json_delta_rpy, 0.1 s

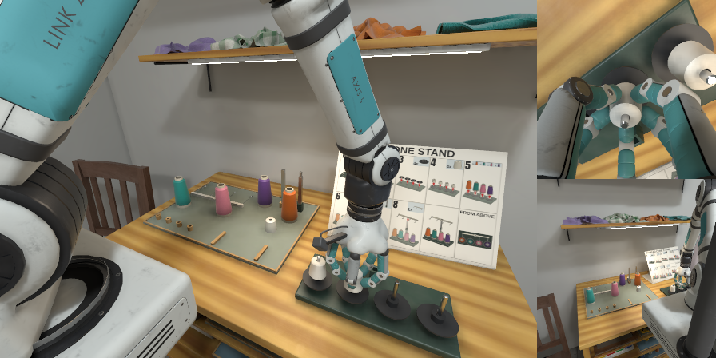R 430 -274 85, -1 0 -100, 100 0 -1, 27, tips 0 -22 147, 20 -6 147, 12 17 147, -13 18 146, -22 -7 147. Base. Camera 11 -301 490, 80 43 -42, 46 -89 -3

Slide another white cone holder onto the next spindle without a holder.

{"arm": {"position": {"x": 0.4, "y": -0.1, "z": -0.4}, "grip": 0.08, "thumb": {"thumb_x": 0.0, "thumb_y": -2.9, "thumb_z": 1.6}, "index": {"index_x": 4.3, "index_y": -1.8, "index_z": 2.4}, "middle": {"middle_x": 3.4, "middle_y": 4.1, "middle_z": 2.5}, "ring": {"ring_x": -2.6, "ring_y": 3.4, "ring_z": 2.3}, "little": {"little_x": -4.9, "little_y": -1.2, "little_z": 2.5}}}
